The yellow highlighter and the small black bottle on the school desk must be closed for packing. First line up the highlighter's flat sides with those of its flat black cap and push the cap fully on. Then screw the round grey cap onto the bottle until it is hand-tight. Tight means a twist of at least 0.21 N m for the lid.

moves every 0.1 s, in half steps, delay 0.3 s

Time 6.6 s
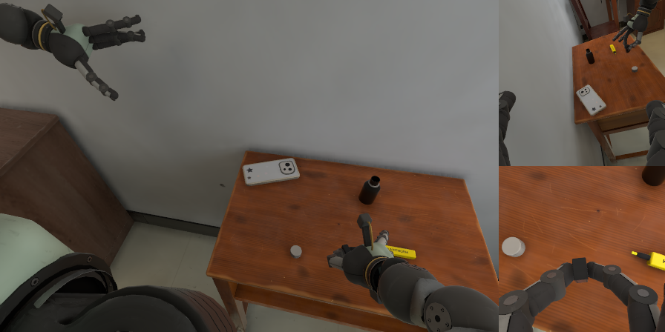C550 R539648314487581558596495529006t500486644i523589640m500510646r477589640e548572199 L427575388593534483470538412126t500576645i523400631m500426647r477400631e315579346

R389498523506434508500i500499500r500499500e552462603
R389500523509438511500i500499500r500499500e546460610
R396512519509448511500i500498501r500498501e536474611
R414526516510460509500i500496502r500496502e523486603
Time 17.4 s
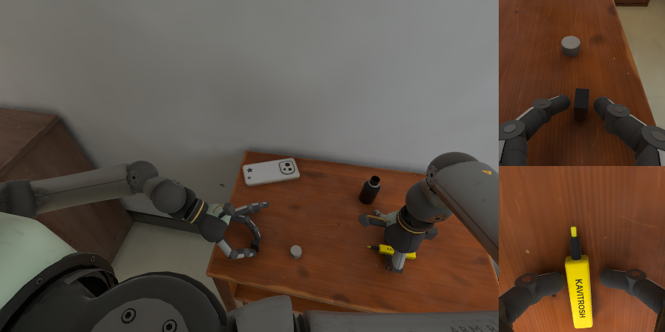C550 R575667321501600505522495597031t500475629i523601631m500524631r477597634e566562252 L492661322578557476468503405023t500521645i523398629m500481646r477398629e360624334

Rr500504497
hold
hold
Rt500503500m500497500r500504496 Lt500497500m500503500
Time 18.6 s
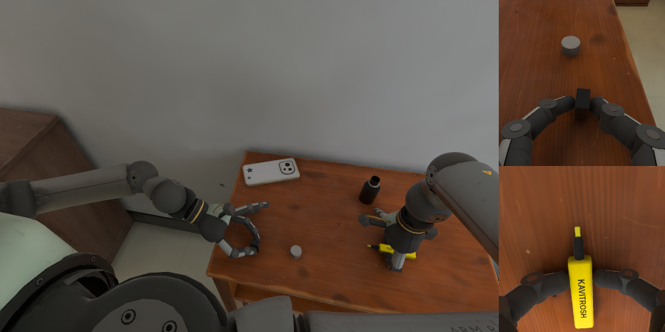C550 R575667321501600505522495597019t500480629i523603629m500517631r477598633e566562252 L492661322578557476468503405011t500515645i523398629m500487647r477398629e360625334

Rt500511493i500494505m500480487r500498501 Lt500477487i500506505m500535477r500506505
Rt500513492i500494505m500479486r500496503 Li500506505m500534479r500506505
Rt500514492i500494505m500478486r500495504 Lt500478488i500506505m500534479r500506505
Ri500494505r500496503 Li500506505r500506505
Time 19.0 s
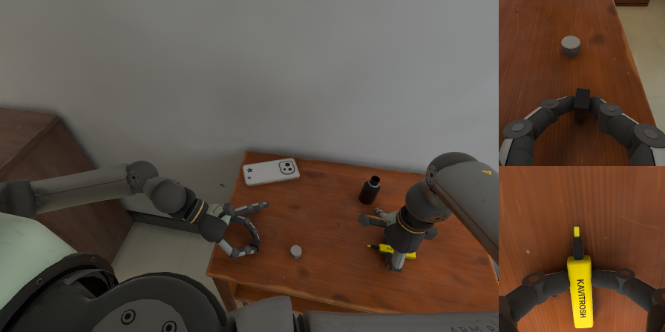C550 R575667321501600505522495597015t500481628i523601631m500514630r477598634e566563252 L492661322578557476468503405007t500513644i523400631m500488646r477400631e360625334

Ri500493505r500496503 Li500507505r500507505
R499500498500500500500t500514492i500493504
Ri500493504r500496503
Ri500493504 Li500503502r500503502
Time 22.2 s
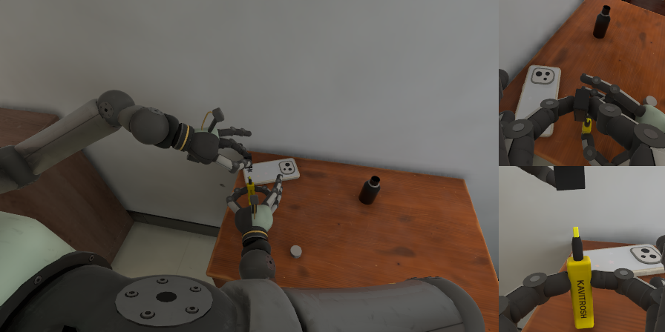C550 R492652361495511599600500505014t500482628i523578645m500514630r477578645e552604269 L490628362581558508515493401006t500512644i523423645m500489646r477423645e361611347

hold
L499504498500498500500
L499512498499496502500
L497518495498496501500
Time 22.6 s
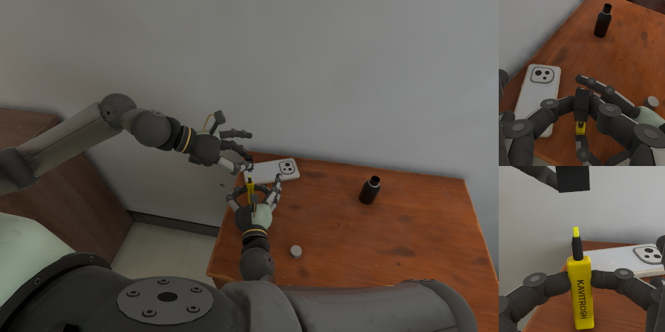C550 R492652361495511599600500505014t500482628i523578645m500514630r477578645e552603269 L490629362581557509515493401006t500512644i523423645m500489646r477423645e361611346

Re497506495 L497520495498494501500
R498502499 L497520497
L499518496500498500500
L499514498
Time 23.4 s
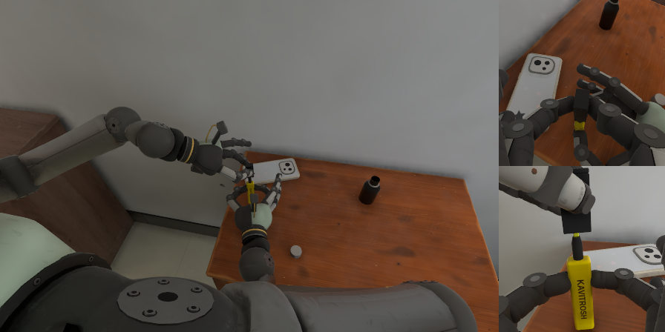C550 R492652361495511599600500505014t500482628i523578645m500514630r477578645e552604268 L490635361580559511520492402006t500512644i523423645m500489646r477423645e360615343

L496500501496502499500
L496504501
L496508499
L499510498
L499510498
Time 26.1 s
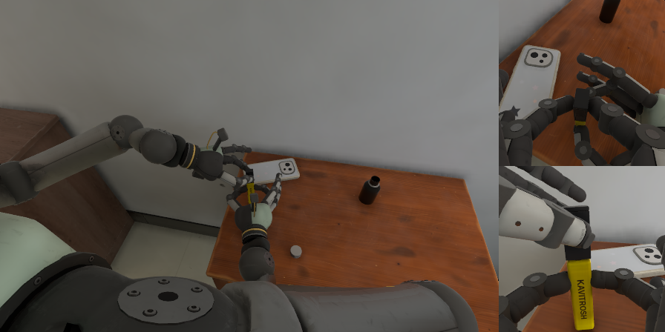C550 R492652362495511599600500505014t500482628i523578645m500514630r477578645e552604268 L489641361580559510519491402011t500515644i523423645m500486646r477423645e359617341

Li500491495r500491495
L498494499t500502500i500486492r500486492
L498480499t500502501i500483490m500499500r500483490
L498466501i500487491r500487491
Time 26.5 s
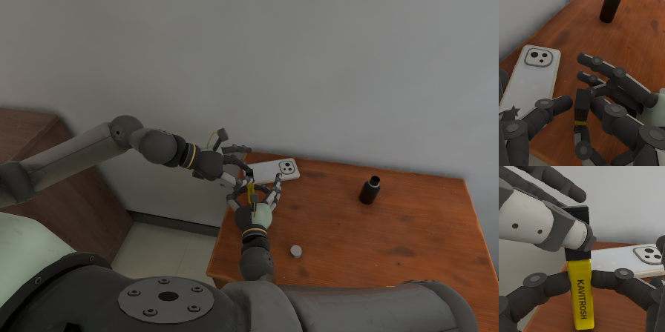C550 R492652362495511599600500505014t500482628i523578645m500514630r477578645e552604268 L489641361580559510519490402018t500518644i523421645m500483646r477421645e359617341

L496460499i500490493m500499500r500490493
L495460494t500501500i500492494r500492494
L495474482
L498488472i500496497r500496497
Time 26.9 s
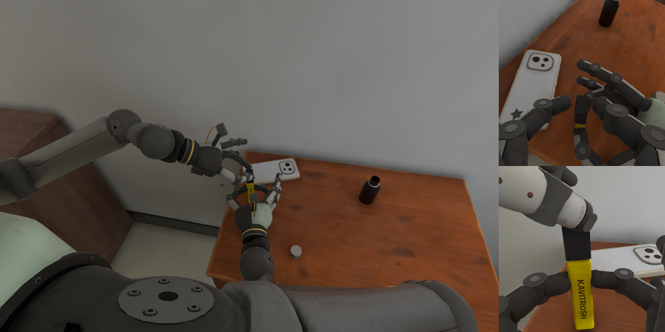C550 R492652362495511599600500505014t500482628i523578645m500514630r477578645e552604268 L489635361580559510519491402021t500520645i523404634m500482646r477404634e360615343

L498496479
hold
hold
hold
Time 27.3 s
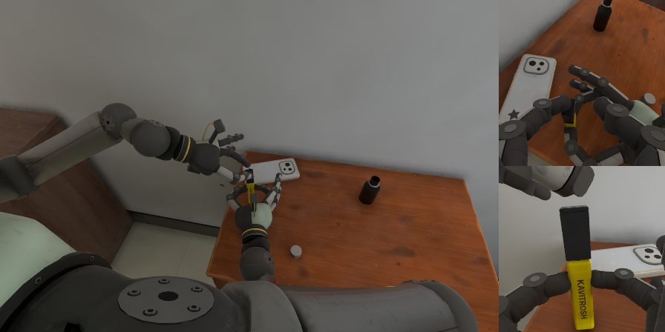C550 R492652362495511599600500505014t500482628i523578645m500514630r477578645e552604268 L489632357580559510519491402021t500521645i523397629m500481646r477397629e361615343

L498502499
L498506499
L499508498
L499506498
L499506498
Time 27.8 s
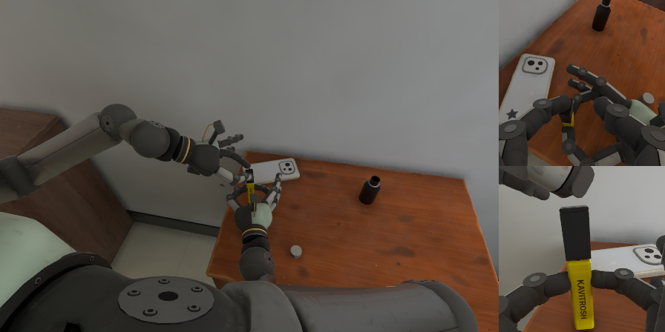C550 R492652362495511599600500505014t500482628i523578645m500514630r477578645e552604268 L489632357580559510519491402022t500521645i523397629m500481646r477397629e360616343

L497506497
L497506497
L498498499
Lm500499501
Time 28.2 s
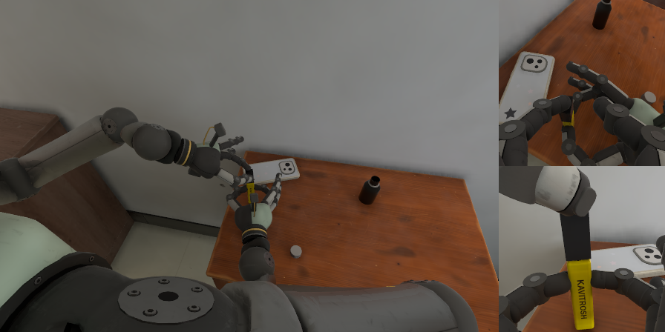C550 R492652362495511599600500505014t500482628i523578645m500514630r477578645e552604268 L489634357580559510519490402021t500521645i523397629m500482646r477397629e360616342

hold
Lm500499501
hold
hold
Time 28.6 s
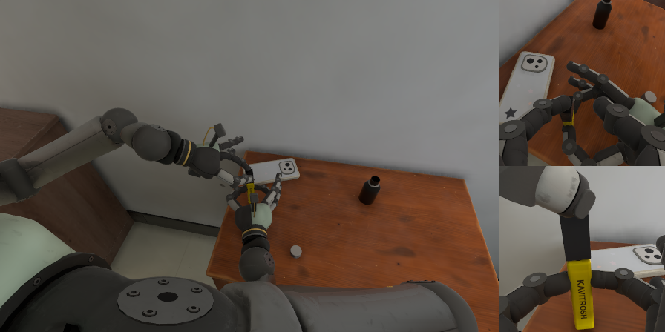C550 R492652362495511599600500505014t500482628i523578645m500514630r477578645e552604268 L489634357580559510519491402021t500521645i523397629m500481646r477397629e360616342

L497504497
L497512495
L499516496
L497522495
L497526495m500497501
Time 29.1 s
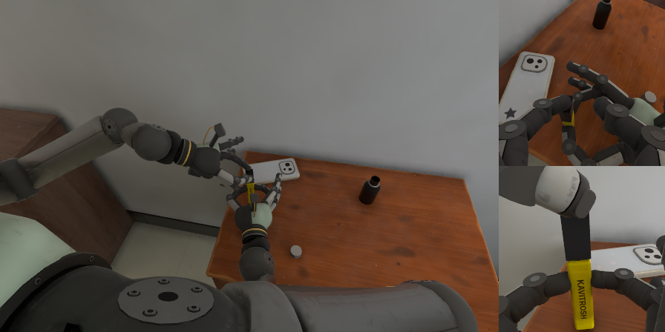C550 R492652362495511599600500505014t500482628i523578645m500514630r477578645e552604268 L489634357581558510519491402021t500521645i523397629m500482647r477397629e360617342

L497528495m500496502
Lm500495502
Lm500493503
Lm500492504
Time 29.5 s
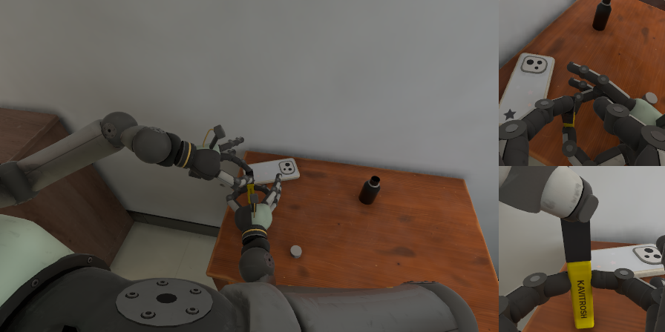C550 R492652361495511599600500505014t500482628i523578645m500514630r477578645e552604268 L489635357581557511519492402018t500521645i523397629m500484645r477397629e359618341

hold
Lm500491504
Lm500491505
L495520496t500503500m500487505
L490492497t500506500m500482504
L487464502499502502500t500509500m500478503
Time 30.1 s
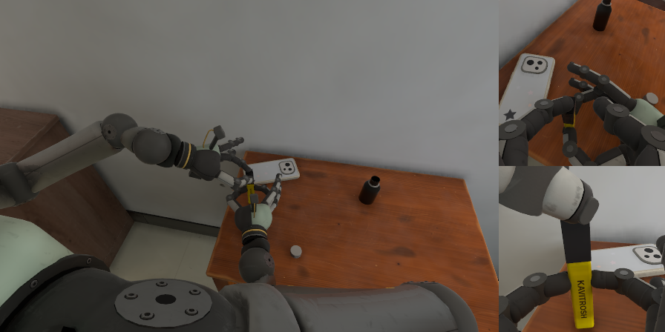C550 R492652361495511599600500505014t500482628i523578645m500514630r477578645e552604268 L489635357582557511519492402019t500521645i523397629m500484645r477397629e359618341

L489446507518508489500t500511500m500479500
R499494496 L491450508538516478500t500512500m500492498
R509480490497500495500 L498466514546518472500t500513500m500497498
R525468485491500489500 L506480521544514473500t500510500m500500499e468518476
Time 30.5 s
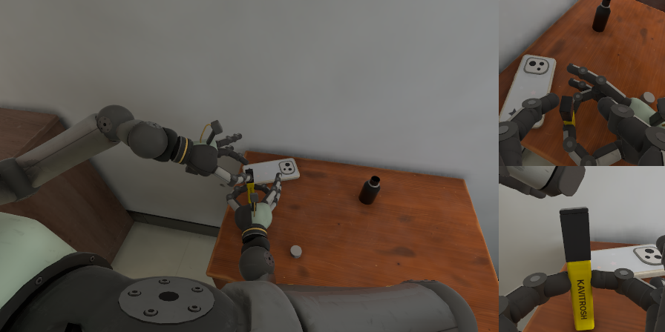C550 R492652362495511599600500505014t500482628i523578645m500514630r477578645e552604269 L488629358583555511516496401047t500528645i523397629m500463649r477397629e358616342

R559476472480496475500 L512490522532508483500
R590492458471494464500 L515494521517504491500
R605502450461490455500 L509496511
R605506448456484451500 L501498502
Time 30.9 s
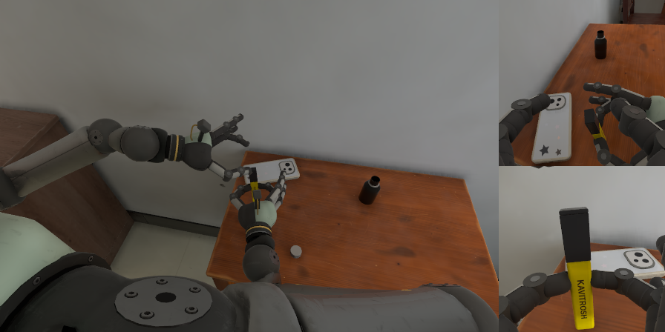C550 R498648358495519598599491506014t500482628i523578645m500514630r477578645e558594262 L489623362592536515507524403061t500540645i523397629m500461647r477397629e351619338

R600504451456480453500
R591506454454478457500
R586508457454476459500
R588508458453472461500
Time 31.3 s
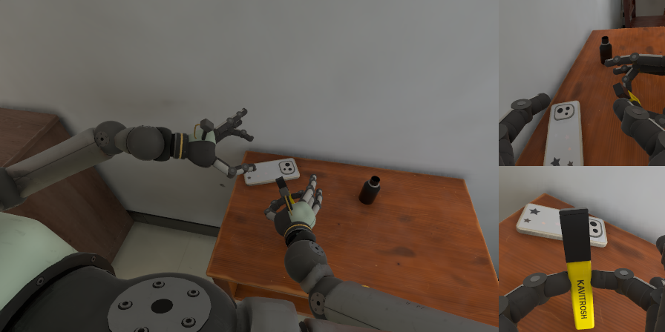C550 R521649347498549587589462524014t500482628i523578645m500514630r477578645e565568240 L491623364593534515506526404063t500541645i523397629m500461647r477397629e352619338

R590508456453468463500t500514493m500477485 L498498499
R598508452448462464500
R605510450446458465500
R609510449446458471500
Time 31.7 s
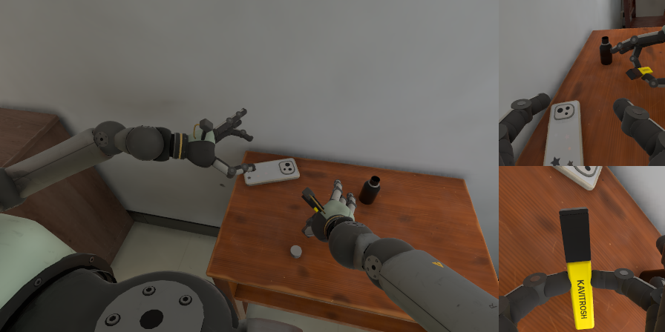C550 R541652338501576565568452555014t500482628i523578645m500514630r477578645e563558228 L491623364593534515507526404063t500541645i523397629m500461647r477397629e352619338

R604516452448458478500
R585534461457462485500
R564550469466470488500
R534554483479482494500
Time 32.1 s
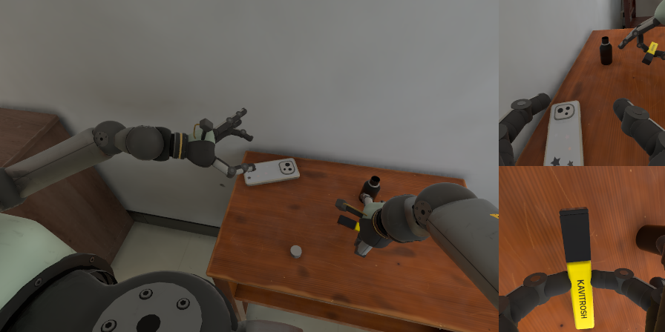C550 R565655326504595532537469588014t500482628i523578645m500514630r477578645e564558233 L491623364593534515507526404063t500541645i523397629m500461647r477397629e352619338

R508544494
R496526499499498498500
hold
hold
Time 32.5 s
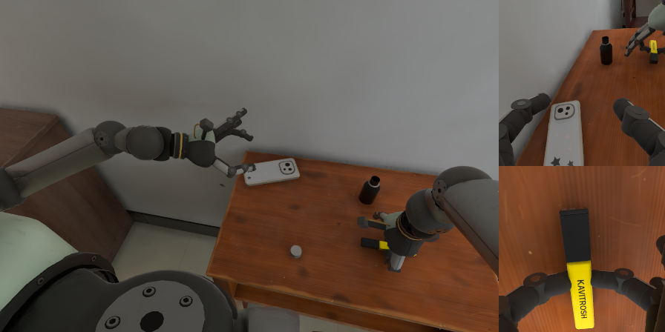C550 R574666321505598517522483596014t500482628i523578645m500514630r477578645e566563242 L491623364593534515507526404063t500541645i523397629m500461647r477397629e352619338

hold
Rt500510495m500482489
Rt500504498m500493497
Rt500499500m500499500
Rm500501500
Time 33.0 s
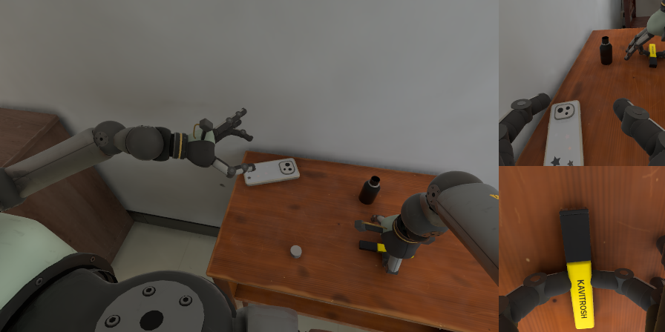C550 R574667321506598517522482596014t500482628i523578645m500514630r477578645e566563242 L491623364593534515507526404063t500541645i523397629m500461647r477397629e351619338

Rt500499500
Rt500499500m500500499
Rt500496500m500502499
Rt500492501i500508496m500507499r500508496
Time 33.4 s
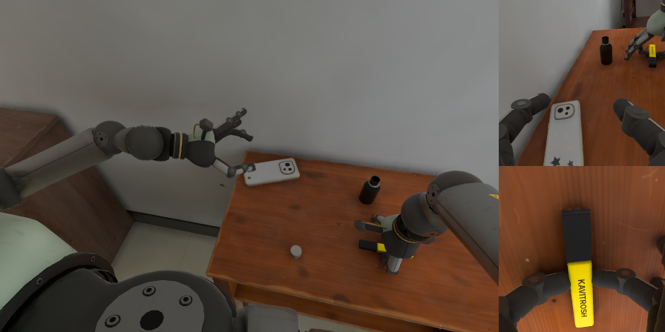C550 R574667322506598517521482596017t500481628i523578645m500516631r477578645e566563242 L491623364593534515507526404063t500541645i523397629m500461647r477397629e352619338

Rt500492501i500514492m500507499r500514492
Rt500493501i500516491m500504500r500514492
R499500498t500494501i500513491r500513491
Ri500511491r500511493
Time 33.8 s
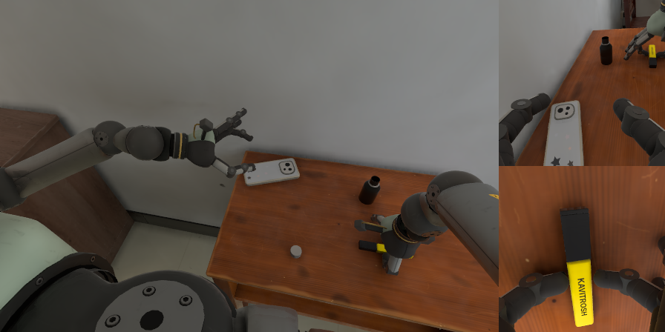C550 R574667322506598517521482596027t500477628i523584642m500521630r477584642e566563242 L491623364593534515507526404063t500541645i523397629m500461647r477397629e352619338

R499496498t500495502i500505496m500501500r500509494
R497476495t500491502i500508493m500505500r500506495
R492454493500496500500t500487503m500508500r500503497
R473442492497470497500t500491505i500504496m500511503r500502498
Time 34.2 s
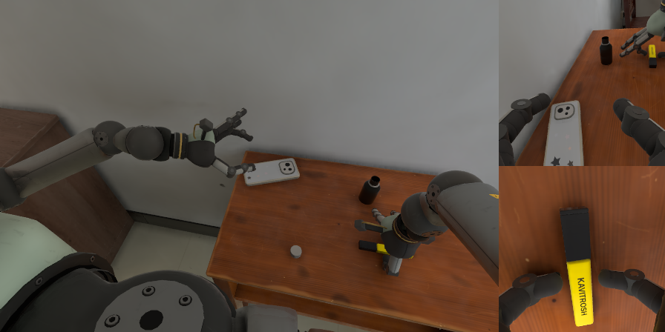C550 R574666321506598517522482596032t500473628i523596635m500522630r477599632e566563242 L491623364593534515507526404063t500541645i523397629m500461647r477397629e352619338

R452442494492440493500t500492509i500503497m500512508
R438456498490424493500t500498506i500503497
R435470501490416493500t500500503r500504496
R437476500490414493500
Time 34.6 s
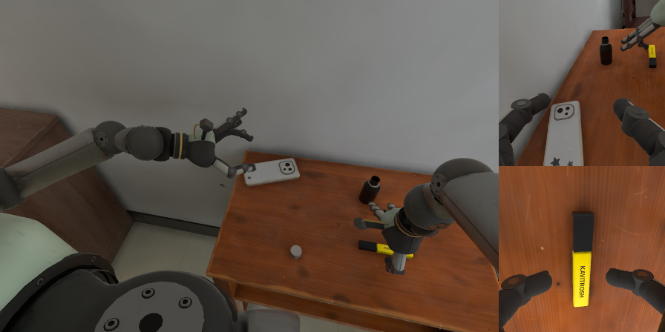C550 R568656320505599515499485599054t500461633i523599632m500533634r477600632e565561240 L491623364593534515507526404063t500541645i523397629m500461647r477397629e352619338

R440480499490414493500t500500499
R442482499491414495500t500500499r500503498
R446482500490416497500
R448484501492420500500r500503497
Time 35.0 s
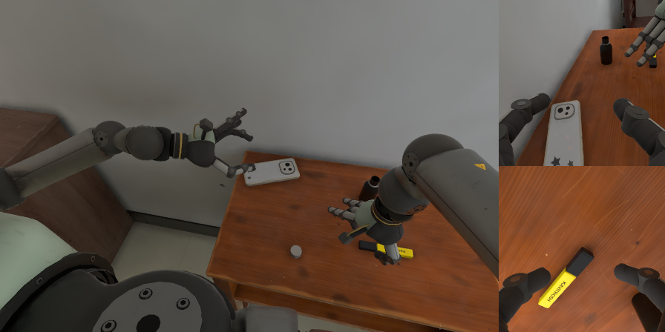C550 R554650320503599510438494578060t500461637i523600632m500538638r477600632e566562244 L491623364593534515507526404063t500541645i523397629m500461647r477397629e352619338

R452486500494428500500i500504496r500501499
R454486501494428500500
R450484500494424500500t500499500
R446482500496422501500
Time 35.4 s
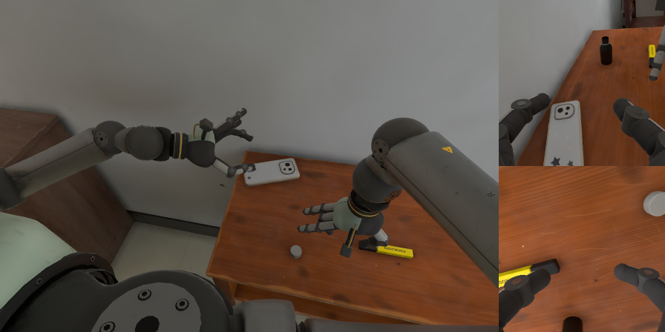C550 R543647321500600505405499530060t500461636i523600632m500538638r477602629e566564250 L491623364593534515507526404063t500541645i523397629m500461647r477397629e352619338

R439482501495418503500
R435484499493418504500e495468553
R431486500494422505500e491460558
R437492500496434505500e488462553
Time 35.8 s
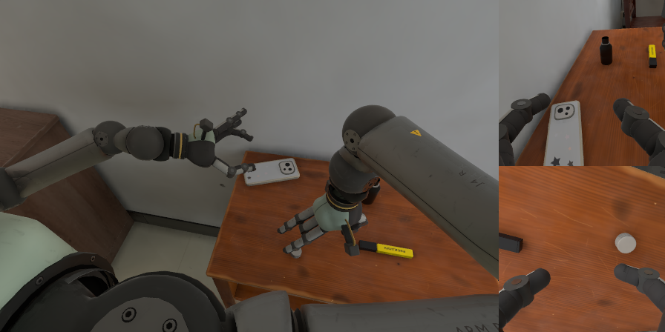C550 R532644321498600501405498470060t500460636i523600632m500538638r477602629e566560258 L491623364593534515507526404063t500541645i523397629m500461647r477397629e352619338

R459510498497456503500e490470541
R478520497499478502500e493486525
hold
hold
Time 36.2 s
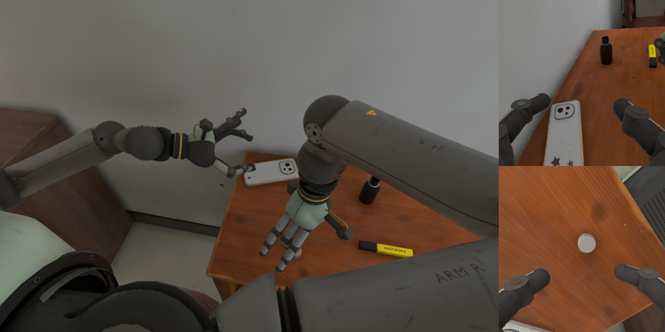C550 R519644321497600496430495429060t500460636i523600632m500538638r477602629e564552269 L491623364593534515507526404063t500541645i523397629m500461647r477397629e352619338

R499498498500500500500
hold
hold
Rt500499501i500503497m500501501
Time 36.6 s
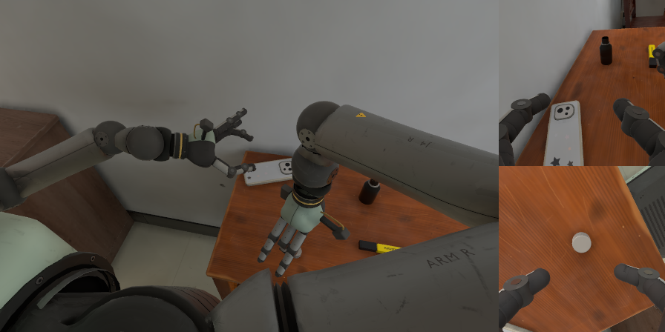C550 R519645321496600496432494427060t500460636i523600632m500538638r477602629e564551270 L491623364593534515507526404063t500541645i523397629m500461647r477397629e352619338

R498498499t500492506i500498502m500507505r500494505
Rt500479509i500492506m500520508r500484511
Rt500470508i500483511m500527508r500476515
Rt500473504i500478512m500524504r500477513
Ri500482509
Rm500508499
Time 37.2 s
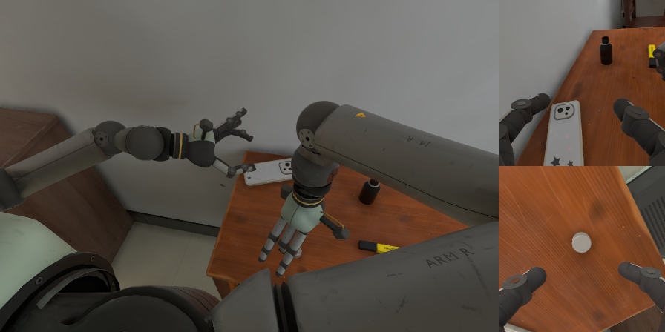C550 R519645321496600496432494427086t500448643i523595636m500552645r477593637e564551270 L491623364593534515507526404063t500541645i523397629m500461647r477397629e352619338

Rt500496499
Rt500498499
R499500498t500501499i500497500m500497500r500497500
R499504498t500506500i500493500m500493500r500493500
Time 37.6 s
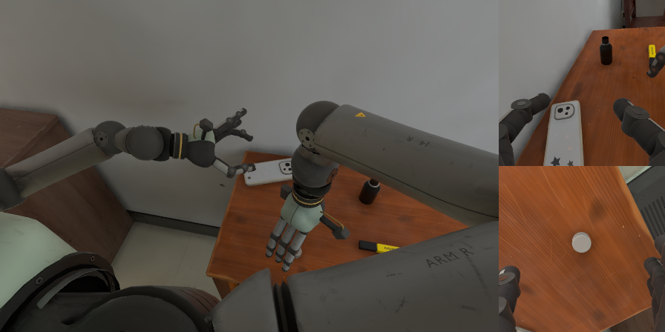C550 R518645321496600496432494427126t500426646i523575646m500572647r477575647e564551270 L491623364593534515507526404063t500541645i523397629m500461647r477397629e352619338

R498506499t500509500i500491500m500491500r500491500
R498508499t500510500i500490500m500490500r500490500
R497508497t500510500i500490500m500490500r500490500
R497508497t500508500i500489500m500489500r500489500
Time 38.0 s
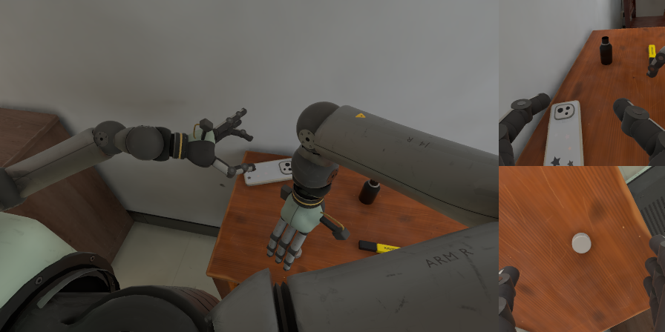C550 R519646321496600496432494427121t500429645i523569647m500568647r477569647e564552270 L491623364593534515507526404063t500541645i523397629m500461647r477397629e352619338

R499506498t500506500i500489500m500489500r500490500
R498508499t500506500i500489500m500489500r500489500
R498508499t500506500i500489500m500489500r500489500
R499508498t500508500i500489500m500489500r500489500
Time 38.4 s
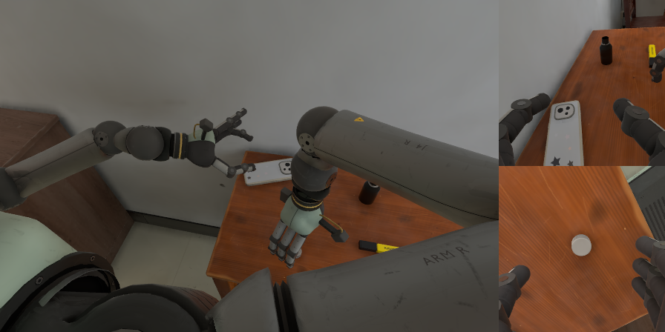C550 R518648321496600496432494427098t500439646i523556647m500555647r477556647e564553271 L491623364593534515507526404063t500541645i523397629m500461647r477397629e352619338

R499508498t500509499i500489500m500489500r500489500
R498508499t500509499i500488500m500489500r500489500
R498506499t500510500i500488500m500488500r500489500
R497506497t500510500i500489500m500494500r500489500
